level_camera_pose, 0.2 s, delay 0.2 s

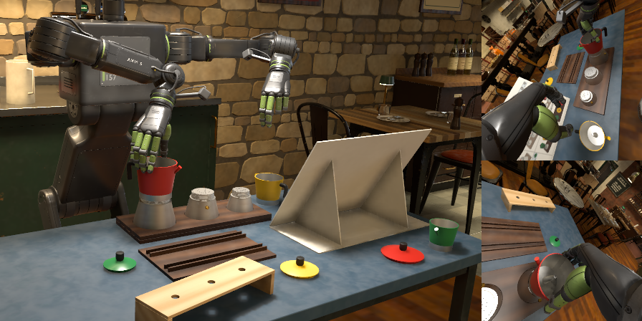R -185 392 1415, -3 100 0, -21 -1 -98, 96, tips 15 -13 123, 21 102 125, 3 97 126, -13 95 121, -27 94 107. L 95 316 1651, 0 100 1, 20 -1 98, 44, tips 16 -17 124, 23 -76 125, 6 -76 125, -10 -40 66, -21 -39 60. Base. Camera 567, 2 26 97, 100 -6 0
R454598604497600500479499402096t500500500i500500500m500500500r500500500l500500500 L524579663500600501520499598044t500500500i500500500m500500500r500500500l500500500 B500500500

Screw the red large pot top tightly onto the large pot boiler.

R454592603497600498514499401096t500490495i500511495m501516496r500518496l500512494 L524579663500600501520499598045t500501500l501500499
